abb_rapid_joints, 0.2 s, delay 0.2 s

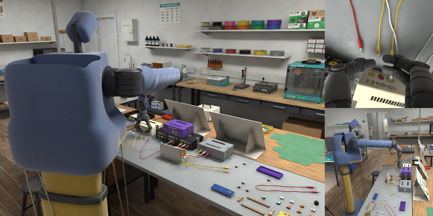R joints 86 18 -114 76 -63 2 72, 862 -74 50, 1 1 -100, 23 97 2, 14, tips 0 -19 158, 15 18 160, -15 18 160. Torso joints 900. Base. Camera -1071 -642 890, 93 19 -30, 20 -98 -1
MoveAbsJ [86.3,18.4,-114.4,76.0,-63.3,2.2,72.1], vmax, fine, tool0;
g_MoveTo 14.4;
Set_thumb [0.0,-19.1,158.4];
Set_index [15.2,17.6,159.9];
Set_middle [-15.2,18.0,160.3];
Set_torso [900.4];
Set_base [0.0,0.0,0.0];

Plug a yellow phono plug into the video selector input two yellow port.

MoveAbsJ [83.6,20.5,-114.4,80.1,-59.2,-0.9,73.5], vmax, fine, tool0;
Set_index [15.2,17.3,160.1];
Set_middle [-15.2,18.2,160.0];
Set_torso [902.1];
